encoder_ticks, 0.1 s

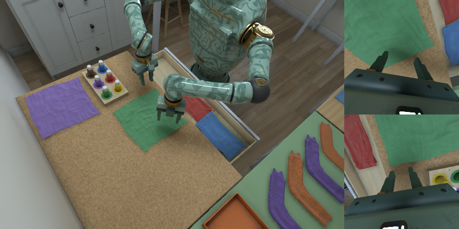R joints 109 9 -92 77 -112 95 -51, 569 30 862, 0 18 -98, 100 0 0, 36. L joints 111 42 -97 88 -123 103 -120, 608 247 849, 8 4 -100, -71 71 -3, 70. Torso joints 180. Base. Camera 948 566 1636, -40 -35 -85, -78 62 11
3287,2153,1003,2926,773,3133,1466,36,3310,2522,946,3054,645,3214,684,70,180,0,0,2048

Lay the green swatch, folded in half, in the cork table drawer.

3280,2119,999,2869,775,3126,1445,36,3298,2512,961,3004,662,3224,730,65,180,0,0,2048
